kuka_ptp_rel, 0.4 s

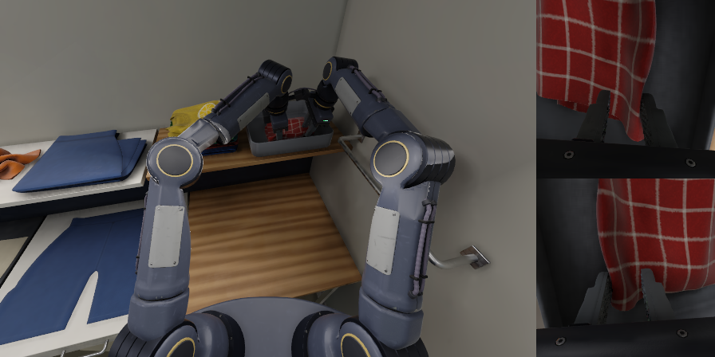R joints -12 45 -1 42 -9 79 -94, 664 -141 1213, 27 21 -94, 93 19 31, 30. L joints -18 58 43 39 -60 86 -40, 642 -36 1214, 35 -9 -93, -93 -19 -33, 30. Torso joints 593. Base. Head 0 47. Camera 54 -1 1606, 68 0 -73, 0 -100 0

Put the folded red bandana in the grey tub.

R: PTP_REL {A1 -1.38, A2 -3.06, A3 -2.46, A4 3.12, A5 2.17, A6 -1.69, A7 -0.67}
L: PTP_REL {A1 0.06, A2 -1.89, A3 1.49, A4 2.80, A5 -1.94, A6 0.02, A7 1.91}
